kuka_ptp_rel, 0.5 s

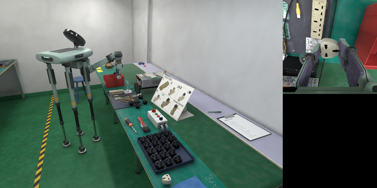R joints 41 114 75 88 66 107 80, 230 -496 178, 2 3 -100, 59 81 4, 40. Torso joints 506. Base. Camera -1295 -1529 781, 82 40 -41, 44 -90 0

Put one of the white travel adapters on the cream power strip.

PTP_REL {A1 0.41, A2 -5.47, A3 4.28, A4 4.39, A5 5.14, A6 -4.60, A7 6.97}
GRIP(31.2)
